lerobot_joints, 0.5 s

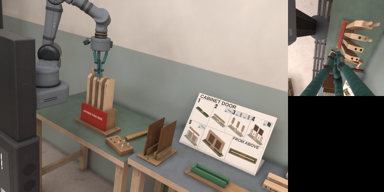R joints -45 89 -1 121 -20 70 -29, 350 -61 1076, 0 -1 -100, 57 82 0, 8. Torso joints 791. Base. Camera -655 -1073 1503, 77 54 -34, 60 -79 12
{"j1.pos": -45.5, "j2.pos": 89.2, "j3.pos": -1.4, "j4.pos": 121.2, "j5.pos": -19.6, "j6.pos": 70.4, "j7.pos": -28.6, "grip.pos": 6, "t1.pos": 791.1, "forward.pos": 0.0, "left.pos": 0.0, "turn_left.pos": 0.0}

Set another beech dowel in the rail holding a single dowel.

{"j1.pos": -50.9, "j2.pos": 75.5, "j3.pos": 2.9, "j4.pos": 111.4, "j5.pos": -22.1, "j6.pos": 77.5, "j7.pos": -16.4, "grip.pos": 4, "t1.pos": 791.1, "forward.pos": 0.0, "left.pos": 0.1, "turn_left.pos": 0.0}
